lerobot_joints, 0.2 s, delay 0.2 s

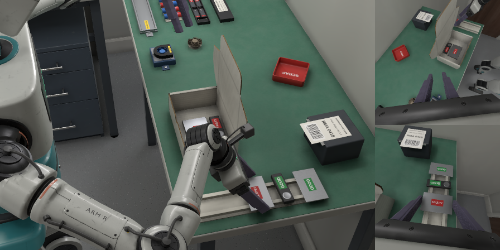R joints 68 42 -80 103 -138 75 69, 584 -200 36, 54 -5 -84, -10 -100 0, 99. L joints 65 47 -33 85 -97 103 -31, 552 282 216, 22 -39 -89, -87 -50 0, 30. Torso joints 386. Base. Camera 179 -897 1061, 22 67 -71, 95 -31 0
{"right_j1.pos": 67.5, "right_j2.pos": 42.2, "right_j3.pos": -80.1, "right_j4.pos": 102.7, "right_j5.pos": -137.7, "right_j6.pos": 75.3, "right_j7.pos": 69.4, "right_grip.pos": 77, "left_j1.pos": 65.4, "left_j2.pos": 47.2, "left_j3.pos": -33.0, "left_j4.pos": 85.5, "left_j5.pos": -97.1, "left_j6.pos": 102.7, "left_j7.pos": -31.0, "left_grip.pos": 24, "t1.pos": 385.6, "forward.pos": 0.0, "left.pos": 0.0, "turn_left.pos": 0.0}

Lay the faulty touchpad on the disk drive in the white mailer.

{"right_j1.pos": 71.6, "right_j2.pos": 42.8, "right_j3.pos": -77.1, "right_j4.pos": 112.1, "right_j5.pos": -133.5, "right_j6.pos": 85.3, "right_j7.pos": 72.7, "right_grip.pos": 63, "left_j1.pos": 65.4, "left_j2.pos": 47.1, "left_j3.pos": -33.0, "left_j4.pos": 85.4, "left_j5.pos": -97.1, "left_j6.pos": 102.7, "left_j7.pos": -31.1, "left_grip.pos": 24, "t1.pos": 385.5, "forward.pos": -0.2, "left.pos": 0.0, "turn_left.pos": 0.0}
